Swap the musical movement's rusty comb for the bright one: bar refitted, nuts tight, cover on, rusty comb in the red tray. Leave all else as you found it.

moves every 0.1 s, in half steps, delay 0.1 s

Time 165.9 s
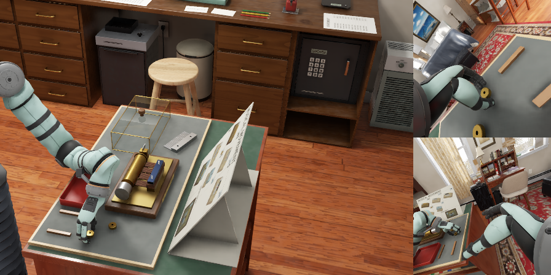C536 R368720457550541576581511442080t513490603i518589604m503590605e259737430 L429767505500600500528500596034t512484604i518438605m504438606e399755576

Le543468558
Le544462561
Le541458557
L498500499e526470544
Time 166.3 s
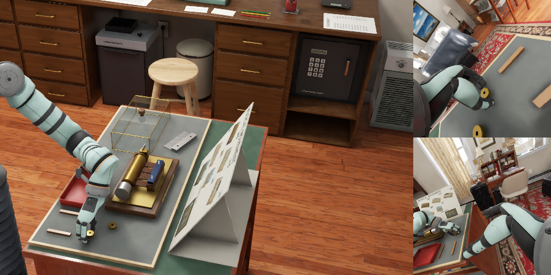C536 R368720457550541576581511442080t513490603i518589604m503590605e259737430 L428767505500600501528499596034t512484604i518438605m504438606e407748584

Le508488527
hold
hold
L498482499t500499500i500501500m500501499
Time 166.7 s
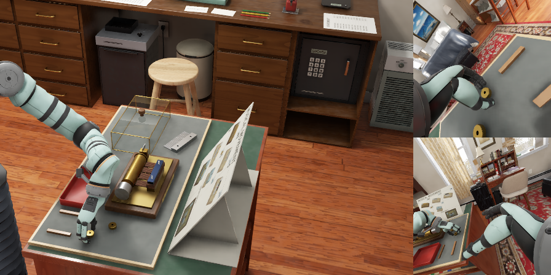C536 R368720457550541576581511442080t513490603i518589604m503590605e259737430 L429767505500600500528500596034t512484604i518438605m504438606e411744588

L499462502500496500500t501495499i500502500m500502499
L507442512500482500500t500499500i500501500m500501500
L519430525500466500500
L533434544500454500500e511470563
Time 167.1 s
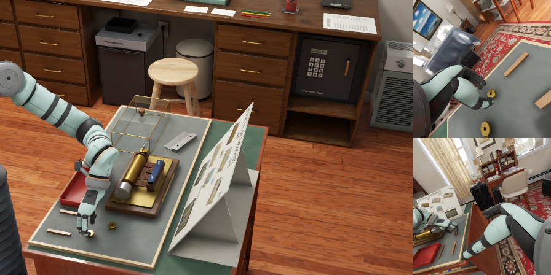C536 R368720457550541576581511442080t513490603i518589604m503590605e259737430 L430759506500600500522500598030t513481604i518439605m504439605e414740589

L544444556500444500500e503474574
L552454566500434500500e496472582
L555464568500430500500e490474580
L557474570500428500500e486476575
